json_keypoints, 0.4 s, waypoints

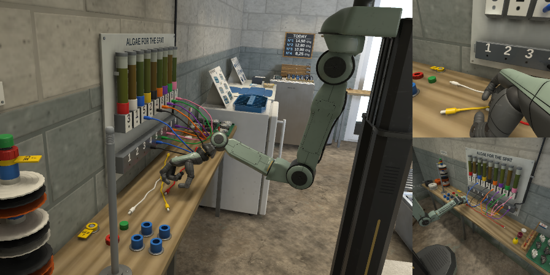R 614 65 802, 12 51 -85, 99 0 15, 17, tips 22 31 129, 23 82 130, 8 52 90, -13 49 80. Camera 252 1183 1400, 20 -93 -31, -97 -23 5
{"arm": {"points": [598.7, 3.7, 903.6, 595.3, 65.3, 799.1, 631.9, 65.5, 804.6], "thumb": [22.2, 31.0, 129.0], "index": [22.8, 82.0, 130.3], "middle": [8.1, 52.3, 89.8], "ring": [-13.3, 48.6, 79.8]}}

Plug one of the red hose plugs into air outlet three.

{"arm": {"points": [639.5, -42.9, 892.8, 634.9, 18.4, 788.0, 671.9, 18.6, 793.2], "thumb": [22.2, 30.7, 129.4], "index": [22.9, 81.6, 130.4], "middle": [8.2, 52.4, 89.3], "ring": [-13.4, 48.8, 79.2]}}
